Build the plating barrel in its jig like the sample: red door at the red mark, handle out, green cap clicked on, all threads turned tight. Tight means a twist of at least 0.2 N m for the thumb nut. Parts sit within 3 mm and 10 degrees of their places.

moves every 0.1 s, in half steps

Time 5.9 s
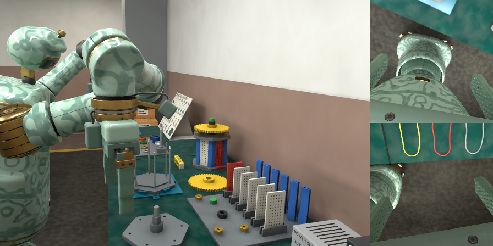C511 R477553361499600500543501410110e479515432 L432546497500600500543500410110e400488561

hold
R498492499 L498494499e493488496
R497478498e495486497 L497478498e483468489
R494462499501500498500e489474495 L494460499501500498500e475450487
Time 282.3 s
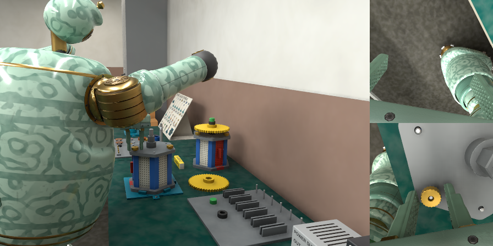C511 R458577512500600501591499541035e516501476 L372541566500600500584500446110e310508536

R498500499500384500500
R501500498500384500500e514552499
R501500498500384500500
R498500499501384498500
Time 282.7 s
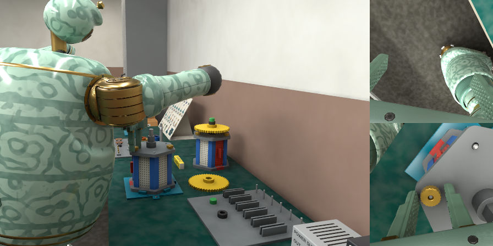C511 R458577511499600501526499597035e520512476 L372541566500600500584500446110e310508536

R498500499501382498500
R498500499500384500500
R501500498500384500500
R501500498501384498500e501548498
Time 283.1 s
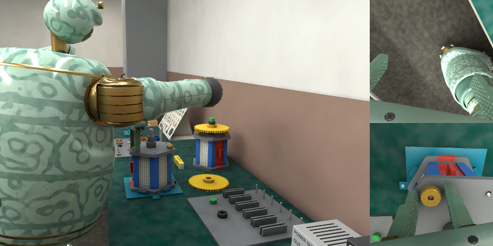C511 R458578511499600501441499581035e521521475 L372541566500600500584500446110e310508536

R498500499501384498500
R498500499500382500500
R499500497500382500500
R499500497500384500500
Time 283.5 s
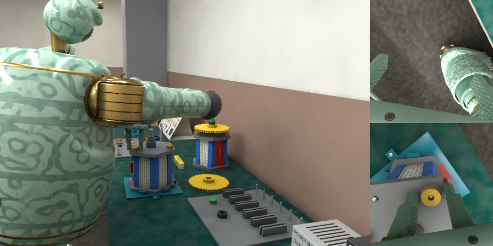C511 R458578511499600500400499505035e520530475 L372542566500600500584500446110e310508536

R500500500500384500500e489548498
R500500500500384500500
R499500497500384500500
R498500499500386500500
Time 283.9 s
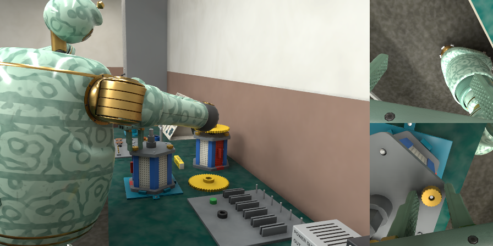C511 R458578511499600499433499426035e518540475 L372542566500600500584500446110e310508536

R500500500500406500500e487536499
R501500498500432500466
R501500498500462500500
hold
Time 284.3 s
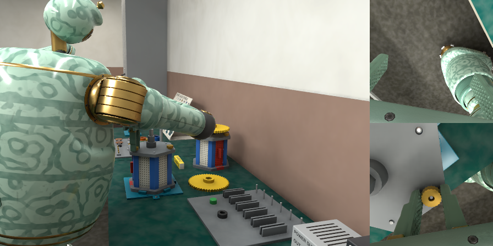C511 R458578511499600499481498402025e516545474 L372542566500600500584500446110e310508536

hold
R498498499500510500500
R498498499500550500500
R498498499500594500500e513470501
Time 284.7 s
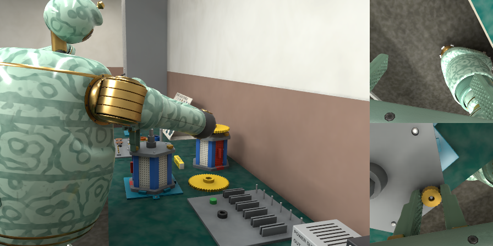C511 R458578511499600499466499406025e516544475 L372541566500600500584500446110e310508536

R498498499500614500500
R500498500500616500500
R500498500500616500500e511456502
R500498500500616500500
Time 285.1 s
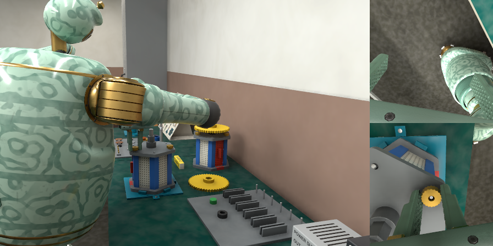C511 R458578511499600500406499466025e519535475 L372541566500600500584500446110e310508536

R500498500498616499500
R500498500498616499500e504458505
R500498500500618500500
R500498500500618500500
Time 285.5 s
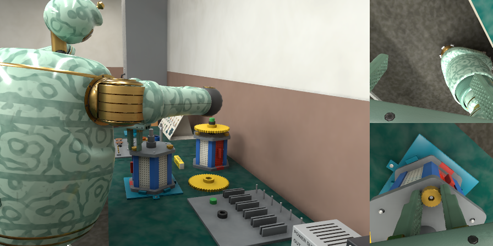C511 R458578511499600501414499552025e521526475 L372542566500600500584500446110e310508536

R500498500500616500500
R500498500500616500500
R500498500500616500500e493458503
R500498500500616500500
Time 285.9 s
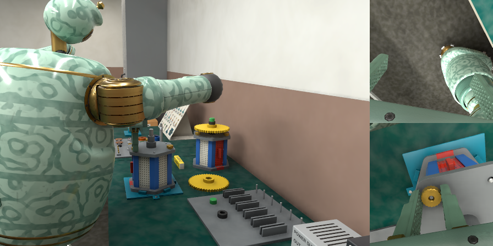C511 R458578511500600501486499599025e520515476 L372541566500600500584500446110e310508536

R500498500500616500500
R500498500498618499500
R500498500498616499500e487456502
R500498500500616500500
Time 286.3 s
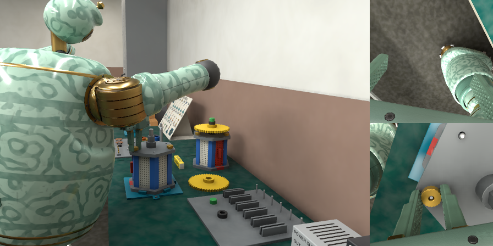C511 R458578511500600501568499573025e518506476 L372541566500600500584500446110e310508536

R500498500500616500500
R500498500500618500500
R500498500500616500500
R500498500500616500500
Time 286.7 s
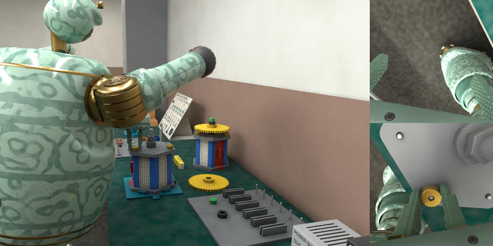C511 R458578511500600500600500493025e514496476 L372541566500600500584500446110e310508536

R498496499500616500500e478460498
R498496499500618500500
R498496499500616500500
R498496499500612500500
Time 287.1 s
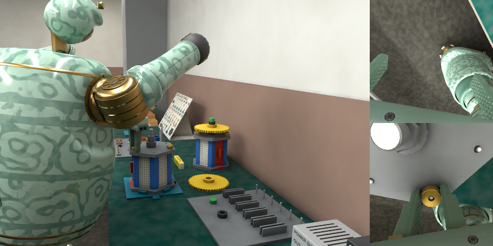C511 R457578512499600500557501418025e508486475 L372541566500600500584500446110e310508536

R500496500500594500500
R500496500498570499500
R500496500499538497500
R500496500501512498500
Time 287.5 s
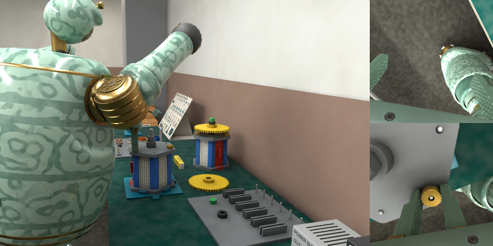C511 R457577512499600500507500400025e503480475 L372541566500600500584500446110e310508536

hold
hold
R500496500500500500510
R500496500500500500509
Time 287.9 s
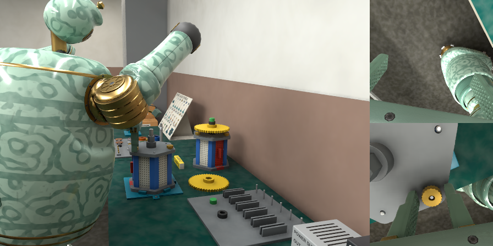C511 R457577512499600500506500400035e503480475 L372541566500600500584500446110e310508536

hold
R499500497
R499500497500474500500
R498500499500428500500
